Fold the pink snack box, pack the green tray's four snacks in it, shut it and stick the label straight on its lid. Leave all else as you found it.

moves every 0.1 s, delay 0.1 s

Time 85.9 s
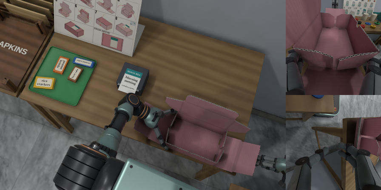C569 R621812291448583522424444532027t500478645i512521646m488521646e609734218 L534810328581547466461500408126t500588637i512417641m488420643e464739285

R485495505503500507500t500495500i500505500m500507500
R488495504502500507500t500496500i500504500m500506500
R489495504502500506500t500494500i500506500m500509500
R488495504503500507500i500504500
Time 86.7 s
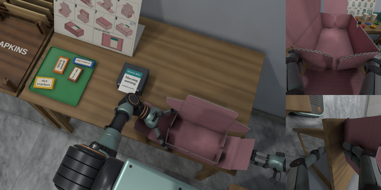C569 R609808296431567529439425526051t500466645i512533647m488536646e607735221 L534810328581547466462500408126t500588637i512417641m488420643e464739285

R473491510507500515500
R468490512507500515500m500503500
R469487511502500506500m500501500
R474483509497500494500
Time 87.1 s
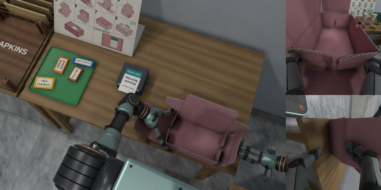C569 R596803302420549534455413519060t500462645i512537647m488541646e603736226 L534810328581547466462500408126t500588637i512417641m488420643e464739285

R474483508494499486500m500499500
R470488510492499479500m500499500
R468494512490500474500t500502500i500498500m500496500
R469500512490501473500t500501500i500500501m500500501
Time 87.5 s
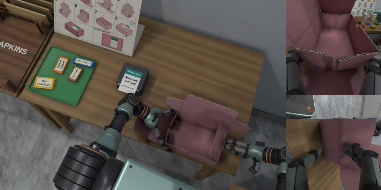C569 R587799305433569527436428526058t500462645i512535646m488539646e593739221 L533810328581547466462500408126t500588637i512417641m488420643e464739285

R473505511490501476500t500507499i500496500m500494500
R484509506493500483500t500518496i500487498m500487498
R496513500496500492500t500513498i500489499m500490499
R502516497498500496500t500507499
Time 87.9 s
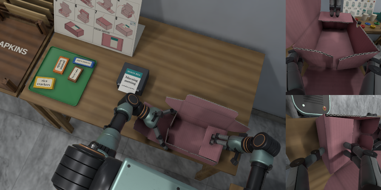C569 R579802309457588518419453534039t500474643i512530646m488530645e573741226 L533810328581547466461500408126t500588637i512417641m488420643e464739285

R502517497498500496500t500499502i500496500m500499501
R501517498498499494500t500500501i500494499m500497500
R500517499498499493500t500501501i500495500m500497500
R500518499497500492500t500503500
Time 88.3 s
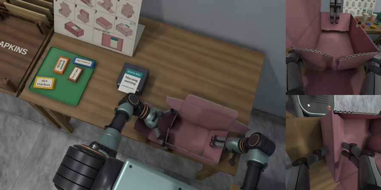C569 R580809309463592516415460535036t500474644i512527646m488528646e570740228 L534810328581547466461500408126t500588637i512417641m488420643e464739285

R501517498497500492500t500504500i500495500m500496500
R502511498498500494500t500505499i500493499m500495499
R502506498499500496500t500506499i500492499m500494499 Lt500496503i500505503m500502501
R502502499t500507499i500492499m500494499 Lt500489506i500511505m500508503
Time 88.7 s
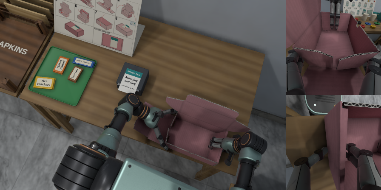C569 R580814309471595512412469537028t500479644i512524646m488524645e568740230 L534810328581547466461500408126t500588637i512417641m488420643e464739285

R502501498t500506498i500492498m500494499 Lt500480509i500519507m500515505
R502501498500500502500t500507498i500490498m500493499 Lt500478509i500521507m500517505
R503501498501500504500t500508498i500489498m500492499 Lt500482508i500515506m500513505
R504501498502500506500t500508498 Lt500487506i500509504m500510504
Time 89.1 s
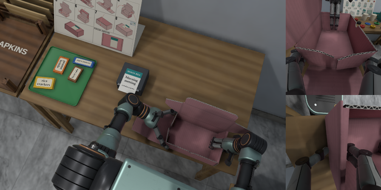C569 R581814308469594513413467537025t500481644i512523646m488523646e569740229 L533810328581547466461500408126t500584640i512423644m488425645e464739285

R504501497503500507500t500509497i500488497m500491498 Lt500491505i500506503m500506503
R504501497503500508500t500509497i500486496m500489497 Lt500494503i500504502m500505502
R504501497503500508500t500509497 Lt500495502i500503502m500504502
R504501497503500508500t500509497i500484495m500487496 Lt500496502i500502502m500503502
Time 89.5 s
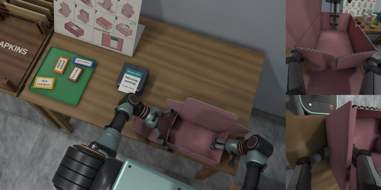C569 R582814308460590517417457535023t500483643i512524647m488524646e575740228 L534810328581547466461500408126t500586639i512421643m488424645e464739285

R504500497503500507500 Lt500497502m500502501
Rt500509497i500482494m500485495 Li500503502m500502501
R502500498 Lt500497502i500503501m500501500
R500500499499499496500t500512496i500482494m500484495 Li500502501
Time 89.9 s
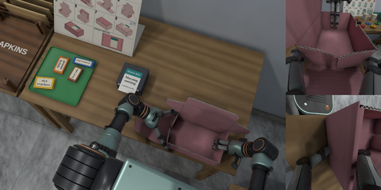C569 R582814308455587519420451534020t500484643i512521647m488521646e578741227 L534810328581547466462500408126t500586639i512420644m488423645e464739285

R499500499496499490500
R497501500495500487500t500514495i500482493m500485495 Lt500498501m500500499
R497502500495500488500
R499502499498500495500t500517493i500483494m500486495 Li500502501
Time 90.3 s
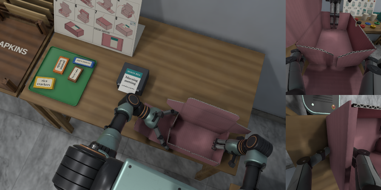C569 R582814308469594513413466536018t500483644i512518645m488518645e571740229 L533810328581547466462500408126t500585639i512420644m488423644e464739285

R501502498501500503500t500519492 Lm500500501
R503502498503500508500 Lm500500501
R503502498503500509500t500520491i500482494m500486495
R501502498501500503500t500519490i500481493m500485494
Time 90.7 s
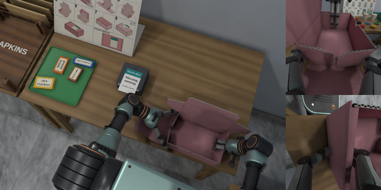C569 R583814308462591516416459535015t500486643i512518645m488518645e575740228 L533810328581547466462500408126t500585639i512420644m488422644e464739285

R499502499498500495500t500519490m500484494
R498501499497500492500i500480492m500483494
R498502499497500493500t500520490i500480492m500483494
R499502499t500522489i500478492m500482494
